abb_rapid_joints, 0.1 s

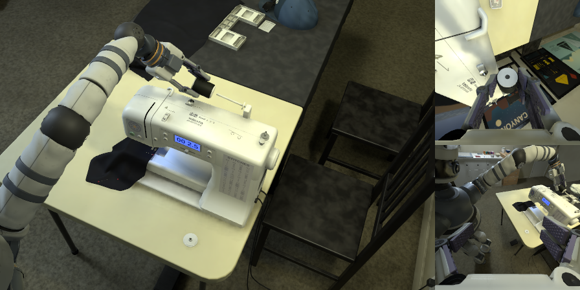R joints 147 45 70 79 -3 -87 111, 315 -102 496, -26 83 -49, 93 35 10, 120. L joints 141 16 -56 49 -111 71 66, 548 499 363, 67 -12 -73, 64 60 48, 40. Torso joints 440. Camera 274 -236 1145, 26 54 -80, 93 -36 6
T_ROB_R: MoveAbsJ [147.2,45.4,70.2,79.2,-3.1,-87.5,110.9], vmax, fine, tool0;
T_ROB_R: g_MoveTo 120.0;
T_ROB_L: MoveAbsJ [141.1,16.5,-55.9,48.8,-110.5,71.4,66.0], vmax, fine, tool0;
T_ROB_L: g_MoveTo 39.7;
Set_torso [439.5];

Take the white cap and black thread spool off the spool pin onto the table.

T_ROB_L: MoveAbsJ [141.9,15.6,-56.0,50.6,-110.5,71.0,65.2], vmax, fine, tool0;
T_ROB_L: g_MoveTo 32.0;
